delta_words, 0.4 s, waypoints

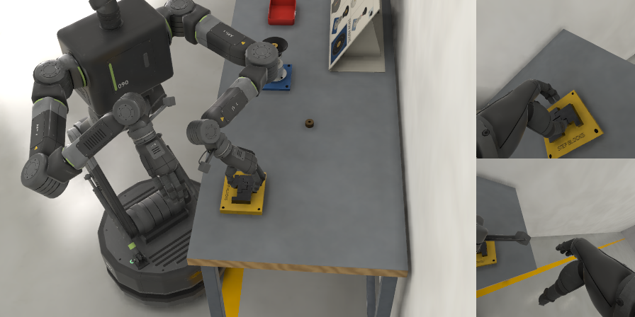R -266 1308 1110, 0 100 0, 62 0 -79, 96, tips 15 -12 123, 21 106 124, 4 106 125, -13 107 122, -28 104 102. L -84 1477 1229, -1 100 2, -99 -2 15, 46, tips 15 -16 124, 24 -77 126, 6 -77 126, -10 -42 57, -22 -42 51. Base. Camera 1552, -5 74 67, 100 7 0

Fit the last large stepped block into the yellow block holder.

R right 0 tipaway 0 L right 44 up 50 away 5 tipaway 0 open 28t500514500i500486500m500485500r500503507l501502506 B500500500
